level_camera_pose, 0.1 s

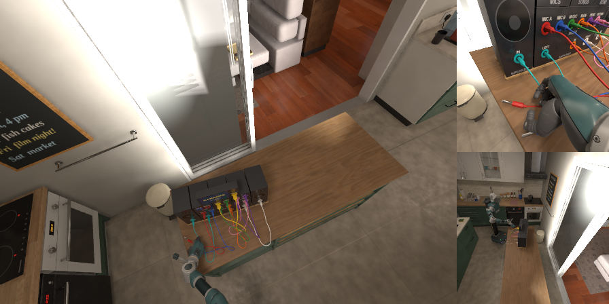R -410 1335 189, -46 83 32, 56 0 83, 14, tips 17 26 106, 17 67 108, 6 43 74, -10 40 66, -21 39 59. Base. Camera 2213, -12 84 53, 99 14 0
R397834297454583532556500583014t500500500i500500500m500500500r500500500l500500500 B500500500

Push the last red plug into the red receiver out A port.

R393837300453583530553499585014i500501500m500501499
